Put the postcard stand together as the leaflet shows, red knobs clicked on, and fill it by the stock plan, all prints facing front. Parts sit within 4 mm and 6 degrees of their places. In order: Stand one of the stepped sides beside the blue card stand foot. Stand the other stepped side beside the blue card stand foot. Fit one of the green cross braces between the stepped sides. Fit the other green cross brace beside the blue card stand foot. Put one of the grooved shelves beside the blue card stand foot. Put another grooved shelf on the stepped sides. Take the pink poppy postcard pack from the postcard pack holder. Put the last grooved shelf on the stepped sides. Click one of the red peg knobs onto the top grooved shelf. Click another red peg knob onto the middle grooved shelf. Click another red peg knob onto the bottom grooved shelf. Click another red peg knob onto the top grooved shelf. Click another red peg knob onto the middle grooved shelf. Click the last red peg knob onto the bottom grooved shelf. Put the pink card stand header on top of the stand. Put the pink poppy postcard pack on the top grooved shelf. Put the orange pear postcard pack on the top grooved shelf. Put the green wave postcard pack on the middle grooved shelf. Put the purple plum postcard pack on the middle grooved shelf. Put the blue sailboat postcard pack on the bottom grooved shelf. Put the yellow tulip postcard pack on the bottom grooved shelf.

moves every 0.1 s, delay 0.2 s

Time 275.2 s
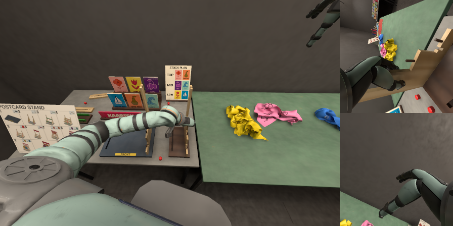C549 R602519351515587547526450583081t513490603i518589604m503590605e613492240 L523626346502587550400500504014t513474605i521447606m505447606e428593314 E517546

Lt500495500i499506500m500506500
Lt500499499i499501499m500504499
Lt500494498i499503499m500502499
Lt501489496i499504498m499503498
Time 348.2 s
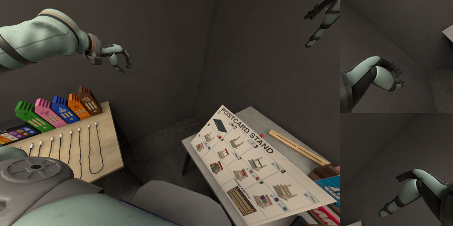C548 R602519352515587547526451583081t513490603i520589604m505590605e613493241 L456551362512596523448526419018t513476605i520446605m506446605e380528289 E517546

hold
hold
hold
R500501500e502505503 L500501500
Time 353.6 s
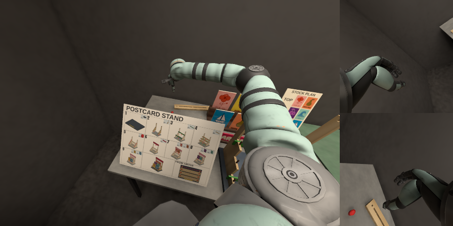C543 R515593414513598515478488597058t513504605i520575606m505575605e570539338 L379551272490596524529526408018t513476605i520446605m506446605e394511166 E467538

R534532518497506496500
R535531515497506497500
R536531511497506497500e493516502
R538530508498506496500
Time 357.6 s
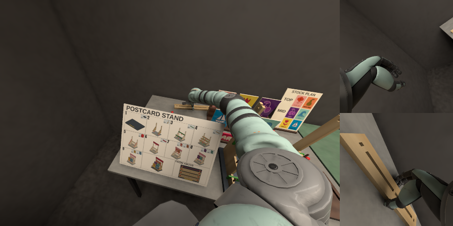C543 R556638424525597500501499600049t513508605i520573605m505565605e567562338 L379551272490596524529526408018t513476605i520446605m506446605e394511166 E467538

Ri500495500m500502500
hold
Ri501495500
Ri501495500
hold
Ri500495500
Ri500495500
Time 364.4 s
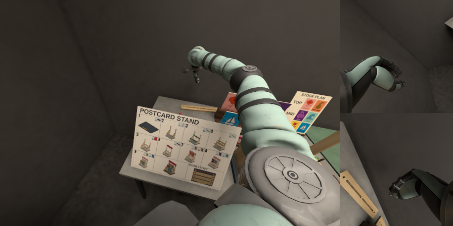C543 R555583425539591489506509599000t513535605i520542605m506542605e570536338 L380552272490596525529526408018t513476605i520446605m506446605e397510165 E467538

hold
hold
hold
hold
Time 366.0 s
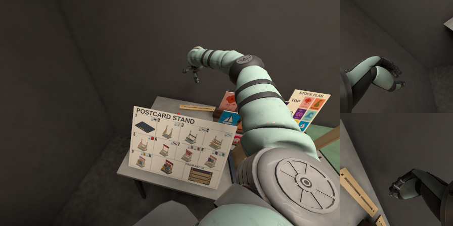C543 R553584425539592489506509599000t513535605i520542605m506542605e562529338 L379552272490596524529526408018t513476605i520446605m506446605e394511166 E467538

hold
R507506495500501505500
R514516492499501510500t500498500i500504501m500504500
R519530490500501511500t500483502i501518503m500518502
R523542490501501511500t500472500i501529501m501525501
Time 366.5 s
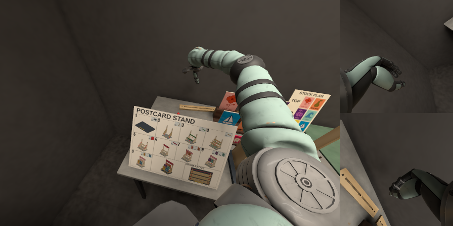C543 R555586424534593489506510599000t513535605i520542605m506542605e568529337 L379552272490596524529526408018t513476605i520446605m506446605e394511166 E467538

R522548493502501511500t500472500i501523500m499527500
R518549496504501511500i499518498m499519499
R512549499505501511500m499510499
R508547501506501512500t500497499m500504499e502526501
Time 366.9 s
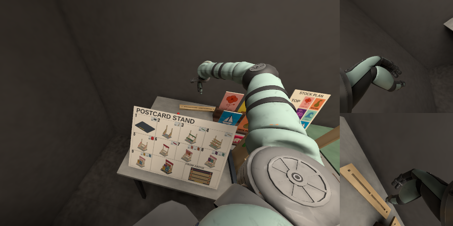C543 R563606421518598491506508599046t513509605i521567607m506568606e577537335 L379552272490596524529526408018t513476605i520446605m506446605e393511166 E467538

R505538500506501510500
R502526499505500507500
R501513499503500504500
hold
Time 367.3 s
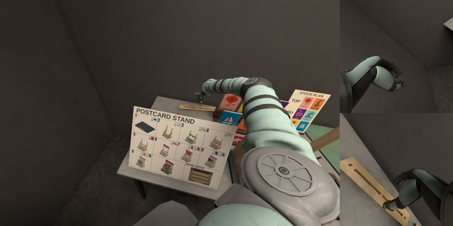C543 R566625422503600498507501600057t512504604i520574606m505574605e578547335 L379552272490596524529526408018t513476605i520446605m506446605e393511166 E467538

hold
hold
hold
hold
R499498499
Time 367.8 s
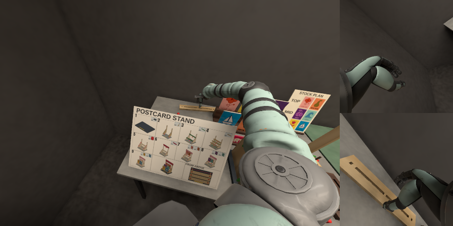C543 R566628422500600500507500600058t512504604i520574605m505575605e578548335 L379552272490596524529526408018t513476605i520446605m506446605e393511166 E467538

hold
R499498499
hold
hold
R500506499
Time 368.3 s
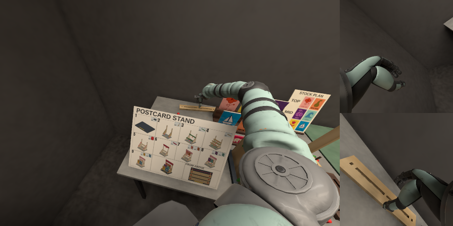C543 R566628422500600500507500600058t512504604i520574605m505575605e578548335 L379552272490596524529526408018t513476605i520446605m506446605e393511166 E467538

R500514499500500501500
R500516499
R500515499
R501514499
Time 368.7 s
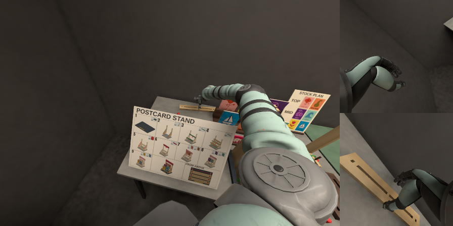C543 R565633422499600500506500600058t512504604i520574605m505575605e576552336 L379552272490596524529526408018t513476605i520446605m506446605e393511166 E467538

R500512499
R500506499
hold
R500499498
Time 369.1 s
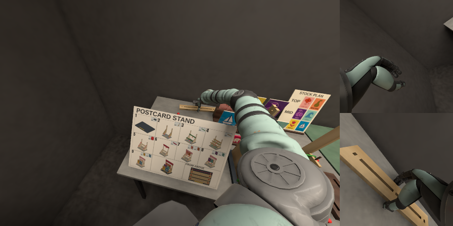C543 R566639422499600500507500600057t512504604i520574605m505574605e574557336 L379552272490596524529526408018t513476605i520446605m506446605e393511166 E467538

hold
Rt500504500i500498500m500497500
Rt500506500i500496500m500495500
Rt500506500i500496500
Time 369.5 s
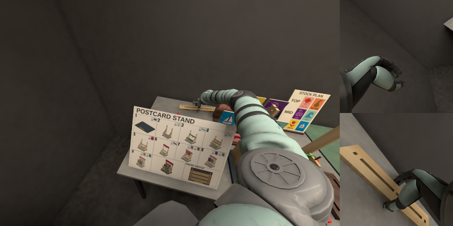C543 R566639422499600500507500600057t512505604i520574605m505575605e574557336 L379552272490596524529526408018t513476605i520446605m506446605e393512166 E467538

Rt500505500i500495500m500495500
Rt501500500i500495500m500495500
Rt500499500i500495500m500495500
Ri500495500m500495500
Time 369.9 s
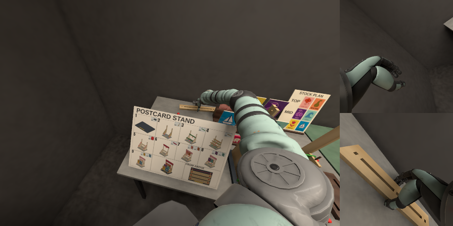C543 R565639422499600500506500600047t513510604i520569605m505569605e574557336 L379552272490596524529526408018t513476605i520446605m506446605e393512166 E467538

Ri500495500m500495500
Ri500495500m500495500
Ri500495500m500501500
Ri500494500
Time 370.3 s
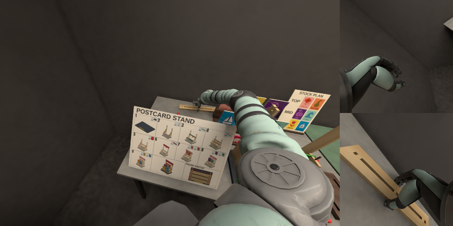C543 R566639422499600500507500600044t513508604i520565606m505565605e574557336 L379552272490596524529526408018t513476605i520446605m506446605e393511166 E467538

Rt500502500i500499500m500499500
Rt500507500i499497499m500496500
Rt501512499i499495499m500494499
R500498499
R500494499i499494499m500494499
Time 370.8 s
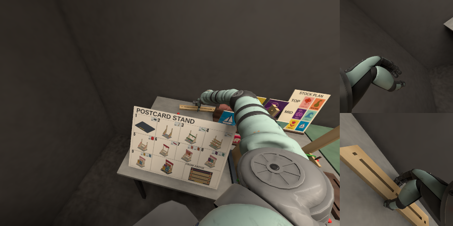C543 R566639422499600500507500600043t513509604i520564605m505564605e574557336 L379552272490596524529526408018t513476605i520446605m506446605e393512166 E467538

R500488499
R500482498t500510499
R500479498
R500479499
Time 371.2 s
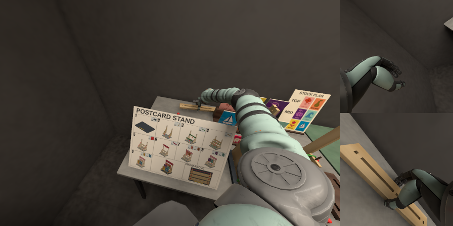C543 R565635422499600500507500600042t513509604i520563605m506563605e576554336 L379552272490596524529526408018t513476605i520446605m506446605e393511166 E467538

R500482499
R499488498500499500500
hold
hold
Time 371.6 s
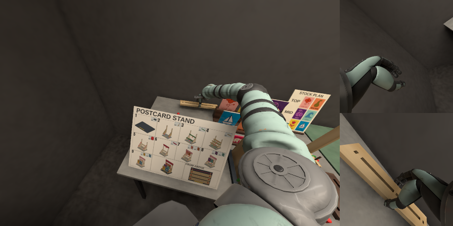C543 R565628422500600500506500600042t513509604i520563605m506563605e578549335 L379552272490596524529526408018t513476605i520446605m506446605e393511166 E467538

R500498499
hold
hold
R499484498500500497500e498487501
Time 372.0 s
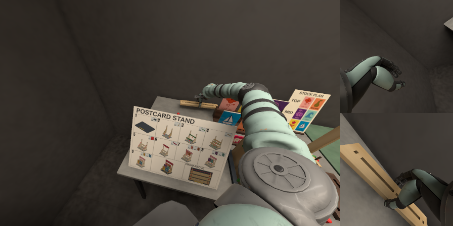C543 R565628422500600500506500600042t513509604i520563605m506563605e578549335 L379552272490596524529526408018t513476605i520446605m506446605e393511166 E467538

R498470497500500494500e499475500
R496459496501501492500
R495452495501501492500
R498449494500500494500
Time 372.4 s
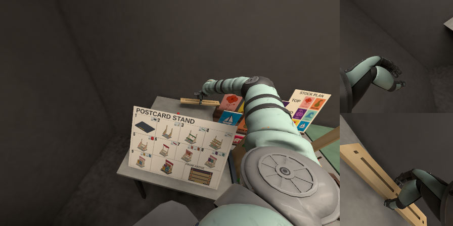C543 R565618422507600501506499600042t513509604i520563605m506563605e579540334 L379552272490596524529526408018t513476605i520446605m506446605e394511166 E467538

R500449495499500496500
R502449497
R503449499500500500500
R503450501500500502500
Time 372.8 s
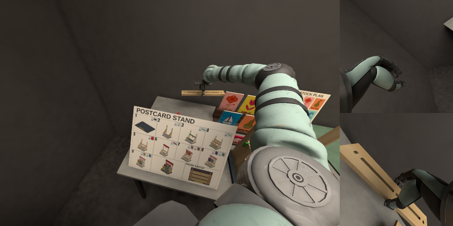C543 R565596420514599500506499600042t513509604i520563605m506563605e583529331 L379552272490596524529526408018t513476605i520446605m506446605e394511166 E467538

R502450502500500504500
R501452502500500505500e498487497
R501456502500500506500
R501468501500500507500
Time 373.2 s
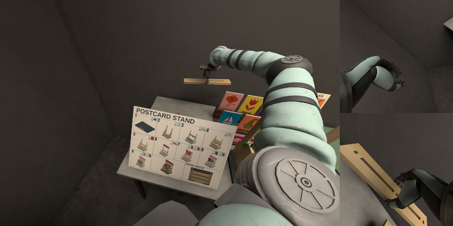C543 R566574421508600500506499600042t513509604i520563605m506563605e585523328 L379552272490596524529526408018t513476605i520446605m506446605e393511166 E467538

R500481500500499507500
R500491500
R501496499
hold
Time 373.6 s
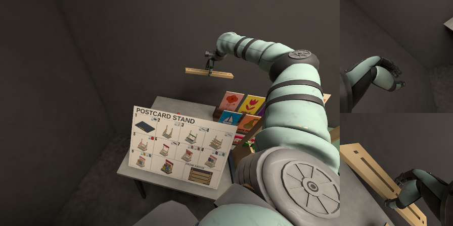C543 R565565422500600500505500600042t513509604i520563605m506563605e585522327 L379552272490596524529526408018t513476605i520446605m506446605e394511166 E467538

hold
hold
hold
hold
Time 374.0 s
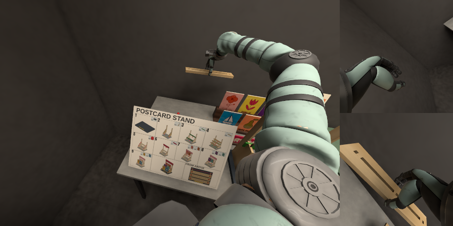C543 R566565422500600500506500600042t513509604i520563605m506563605e585522327 L379552272490596524529526408018t513476605i520446605m506446605e394511166 E467538

R501499498
hold
hold
hold
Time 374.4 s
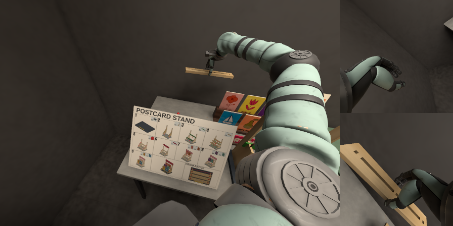C543 R566565422500600500506500600042t513509604i520563605m506563605e585522327 L379551272490596524529526408018t513476605i520446605m506446605e394511166 E467538

B500500498
B500500493
B501500486
B501500478
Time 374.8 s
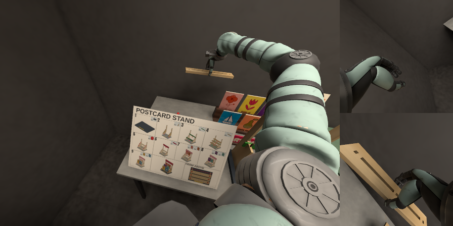C543 R566565422500600500506500600042t513509604i520563605m506563605e586522327 L379552272490596524529526408018t513476605i520446605m506446605e394511166 E467538

B500500470
B500500463
Rt500511499i500495499 B501500456
B501500450
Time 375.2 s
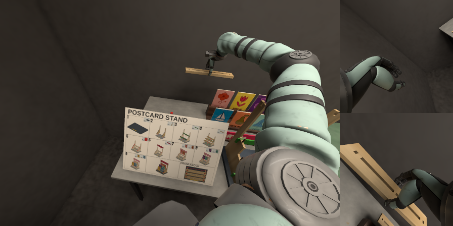C543 R566565422500600500506500600042t513509604i520563605m506563605e586522327 L379552272490596524529526408018t513476605i520446605m506446605e394511166 E467538

B501500444
B501500439
B501500434
B501500429
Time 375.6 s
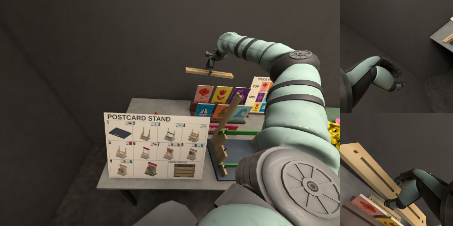C543 R566565422500600500506500600042t512509604i520563605m506563605e586522327 L379552272490596524529526408018t513476605i520446605m506446605e394511166 E467538

B501500426
B501500423
B501500421
B501500419
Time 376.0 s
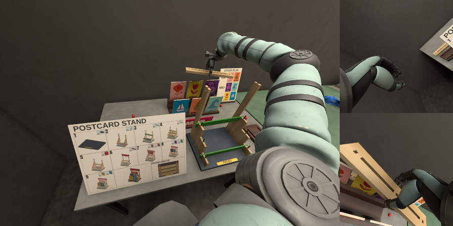C543 R566565422500600500506500600042t512509604i520563605m506563605e585522327 L379551272490596524529526408018t513476605i520446605m506446605e394511166 E467538

B501500419
B501500419
B501500420
B501500421
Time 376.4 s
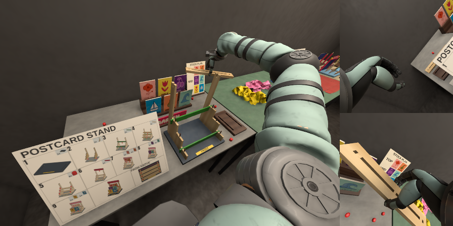C543 R566566422500600500506500600042t512509604i520563605m506563605e586522327 L379552272490596524529526408018t513476605i520446605m506446605e394511166 E467538

B501500424
B501500427
B501500430
B501501434
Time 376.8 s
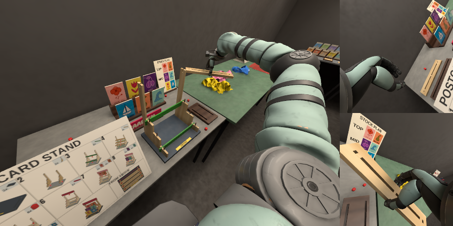C543 R566566422500600500506500600042t512509604i520563605m506563605e585522327 L379551272490596524529526408018t513476605i520446605m506446605e394511166 E467538

B501501440
B501500445
B501499451
B500500457
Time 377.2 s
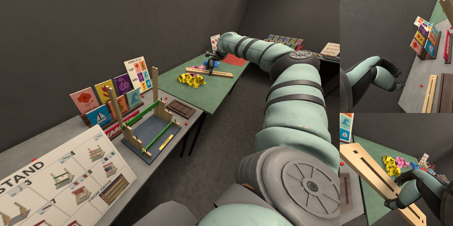C543 R566565422500600500505500600042t512509604i520563605m506563605e586522327 L379552272490596524529526408018t513476605i520446605m506446605e394511166 E467538

B500500464
B501500471
Rt501511499i500495500m499494498 B501500479
B500500486
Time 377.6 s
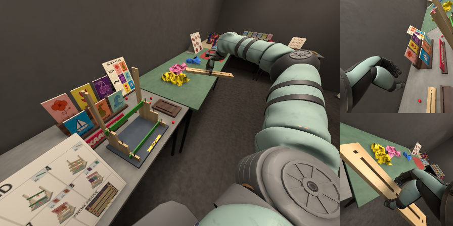C543 R566565422500600500506500600042t512509604i520563605m506563605e585522327 L379551272490596524529526408018t513476605i520446605m506446605e393511166 E467538

hold
hold
hold
hold
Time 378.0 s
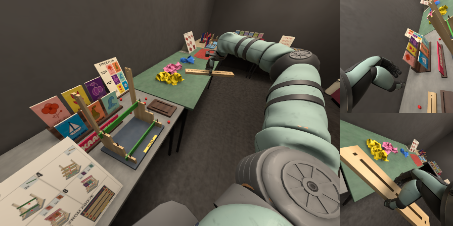C543 R566566422500600500506500600042t513509604i521563606m505563605e585522327 L379551272490596524529526408018t513476605i520446605m506446605e394511166 E467538

hold
R497506486500498502500
R492515472501495504500
R487519463502491504500
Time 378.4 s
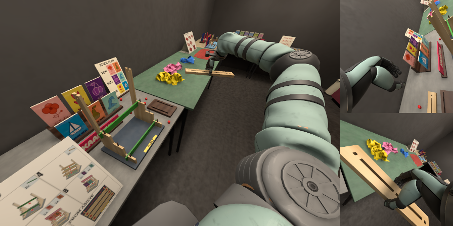C543 R565567420499600500504500600042t513509604i521563606m505563605e588522325 L379552272490596524529526408018t513476605i520446605m506446605e394511166 E467538

R481521458502488504500
R475522457502487504500
R471522458502487503500
R468521459503487503500
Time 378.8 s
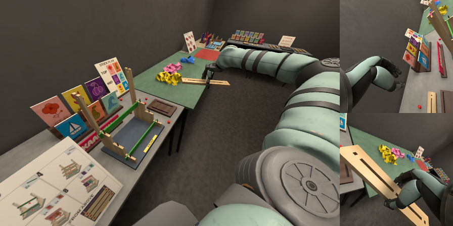C543 R557577404493600504488495599042t513509604i521563606m505563605e600523316 L379551272490596524529526408018t513476605i520446605m506446605e393511166 E467538

R466519461503487503500
R465518462503486502500
R464517462503486502500
R462516463503486503500
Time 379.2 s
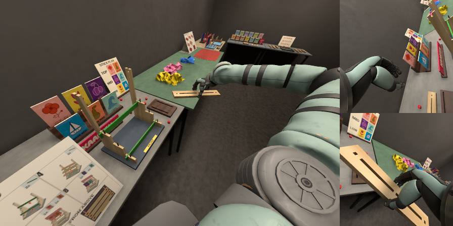C543 R542586387489599508469489595042t513509604i521563606m505563605e605524311 L379552272490596524529526408018t513476605i520446605m506446605e393511166 E467538

R460515464503486502500
R459514465503486502500
R460514467503486502500
R460514467504485501500e483502518
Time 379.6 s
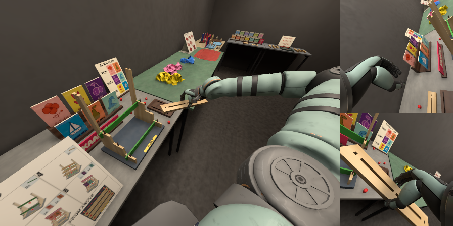C543 R524594372485598510451483585042t513509604i521563606m505563605e602525315 L379552272490596524529526408018t513476605i520446605m506446605e393511166 E467538

R459513468504485501500
R458512469504486502500
R458513469504486501500
R459513470504485501500
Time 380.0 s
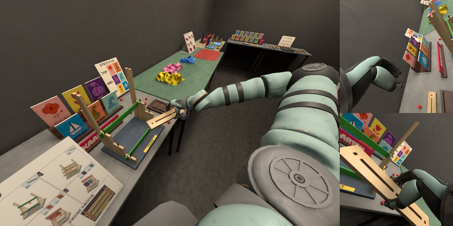C543 R505601359480597512433478571042t513509604i521563606m505563605e594528324 L379552272490596524529526408018t513476605i520446605m506446605e394511166 E467538

R459514471504485501500e468514523
R460516472504485500500
R463517476504485499500
R474518484503489498500
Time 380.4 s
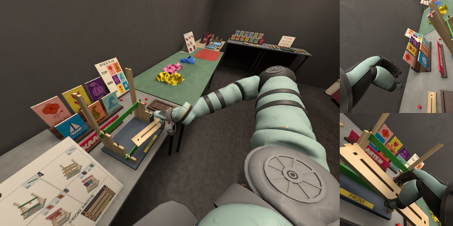C543 R486608346477596514419474553042t513509604i521563606m505563605e580535334 L379552272490596524529526408018t513476605i520446605m506446605e393512166 E467538

R484516491502493498500
R493509496501496499500
hold
hold
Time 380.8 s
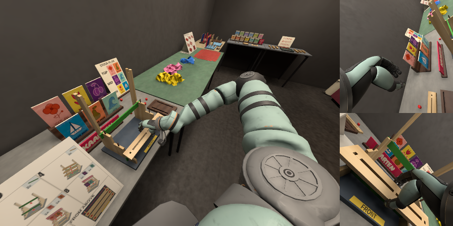C543 R478615341478597514413474541042t513509604i521563606m505563605e571541338 L379552272490596524529526408018t513476605i520446605m506446605e394512166 E467538

hold
R501498499
hold
hold
hold
